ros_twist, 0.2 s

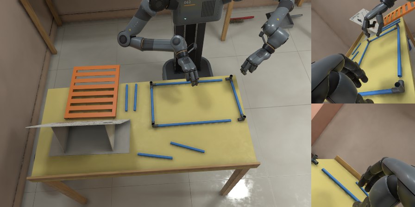R 495 -83 904, 54 11 -84, 82 16 55, 29, tips 17 24 123, 26 70 124, 6 70 124, -13 40 67. L 456 213 902, 13 -22 -97, -49 83 -25, 34, tips 17 -22 123, 26 -72 125, 6 -72 124, -13 -40 67. Base. Camera 1275 -282 2051, -51 -1 -86, 9 99 -6

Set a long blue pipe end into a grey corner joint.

right_twist: {linear: {x: -0.092, y: 0.138, z: -0.016}, angular: {x: 0.09, y: -0.28, z: -0.11}}
right_gripper: {position: 0.029}
right_thumb: {thumb_x: 0.000, thumb_y: 0.000, thumb_z: 0.000}
right_index: {index_x: 0.000, index_y: 0.000, index_z: 0.000}
right_middle: {middle_x: 0.000, middle_y: 0.000, middle_z: 0.000}
right_ring: {ring_x: 0.000, ring_y: 0.000, ring_z: 0.000}
left_twist: {linear: {x: -0.069, y: -0.138, z: -0.064}, angular: {x: 0.51, y: 0.29, z: -0.18}}
left_gripper: {position: 0.035}
left_thumb: {thumb_x: 0.000, thumb_y: 0.000, thumb_z: 0.000}
left_index: {index_x: 0.000, index_y: 0.000, index_z: 0.000}
left_middle: {middle_x: 0.000, middle_y: 0.000, middle_z: 0.000}
left_ring: {ring_x: 0.000, ring_y: 0.000, ring_z: 0.000}
cmd_vel: {linear: {x: 0.000, y: 0.000}, angular: {z: 0.00}}
